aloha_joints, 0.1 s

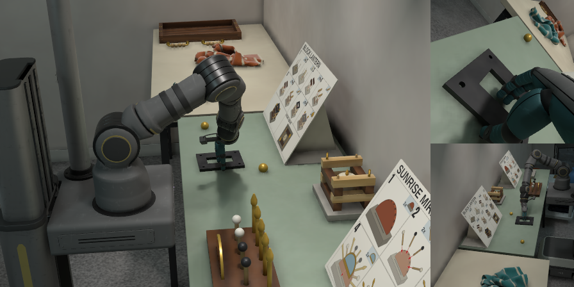R joints -1 57 50 107 -36 12 -31, 321 375 15, 0 0 -100, -6 100 0, 45, tips 12 11 104, 18 68 106, 3 68 105. Torso joints 556. Base. Camera 205 -1264 836, 5 91 -42, 100 -7 -3
[-0.019, 1.002, 0.881, 1.873, -0.628, 0.212, -0.546, 0.56, 0.012, 0.011, 0.104, 0.018, 0.068, 0.106, 0.003, 0.068, 0.105, 0.556, 0.000, 0.000, 0.000]

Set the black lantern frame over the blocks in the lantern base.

[-0.027, 1.009, 0.868, 1.872, -0.632, 0.200, -0.546, 0.56, 0.012, 0.010, 0.104, 0.018, 0.068, 0.105, 0.004, 0.068, 0.105, 0.556, 0.000, 0.000, 0.000]
